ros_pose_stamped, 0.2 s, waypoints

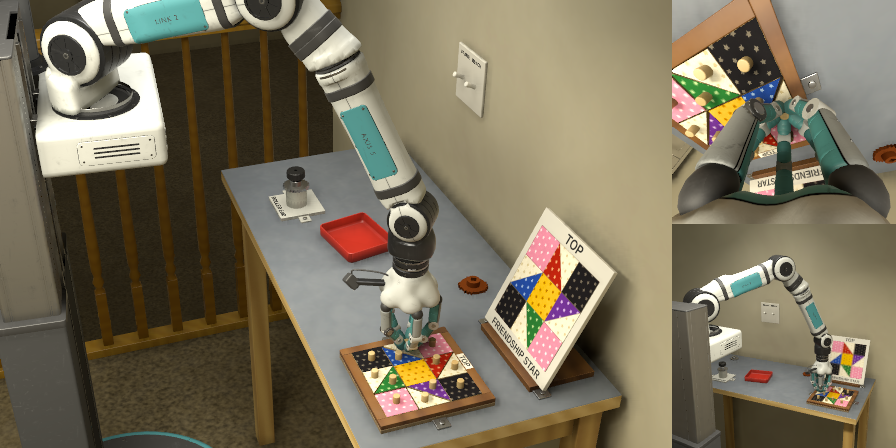R 529 -299 34, 0 0 -100, 96 30 0, 7, tips 0 -11 147, 12 -4 147, 8 10 147, -7 10 147, -11 -4 147. Base. Camera 112 -1512 1060, 20 83 -53, 97 -24 0
pose: {position: {x: 0.5293, y: -0.2987, z: 0.0342}, orientation: {x: -0.593, y: -0.805, z: -0.001, w: 0.001}}
gripper: {position: 0.0071}
thumb: {thumb_x: 0.0000, thumb_y: -0.0105, thumb_z: 0.1473}
index: {index_x: 0.0116, index_y: -0.0036, index_z: 0.1474}
middle: {middle_x: 0.0075, middle_y: 0.0099, middle_z: 0.1465}
ring: {ring_x: -0.0067, ring_y: 0.0096, ring_z: 0.1473}
little: {little_x: -0.0106, little_y: -0.0037, little_z: 0.1471}
base: {forward: 0.0000, left: 0.0000, turn_left: 0.000}

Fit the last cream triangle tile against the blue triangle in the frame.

pose: {position: {x: 0.5291, y: -0.2989, z: 0.0332}, orientation: {x: -0.593, y: -0.805, z: -0.001, w: 0.001}}
gripper: {position: 0.0095}
thumb: {thumb_x: 0.0000, thumb_y: -0.0121, thumb_z: 0.1468}
index: {index_x: 0.0122, index_y: -0.0035, index_z: 0.1471}
middle: {middle_x: 0.0079, middle_y: 0.0115, middle_z: 0.1458}
ring: {ring_x: -0.0066, ring_y: 0.0103, ring_z: 0.1471}
little: {little_x: -0.0114, little_y: -0.0037, little_z: 0.1469}
base: {forward: 0.0000, left: 0.0002, turn_left: 0.000}
